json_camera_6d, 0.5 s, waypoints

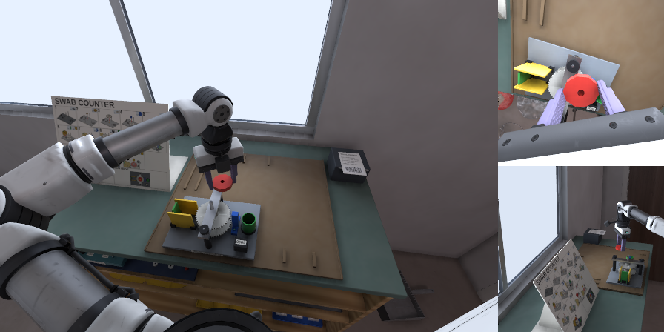R -73 42 586, 0 72 70, 93 -26 26, 54. Base. Head -20 43. Camera 595, 0 -73 -69
{"arm": {"position": [-0.073, 0.042, 0.586], "rotation": [-0.369, -0.648, 0.666, 0.929, -0.258, 0.264], "gripper": 0.054}, "base": [0.000, 0.000, 0.000], "head": [-0.350, 0.758]}

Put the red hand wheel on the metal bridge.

{"arm": {"position": [-0.102, 0.077, 0.557], "rotation": [-0.459, -0.613, 0.643, 0.888, -0.316, 0.333], "gripper": 0.044}, "base": [0.000, 0.000, 0.000], "head": [-0.352, 0.758]}
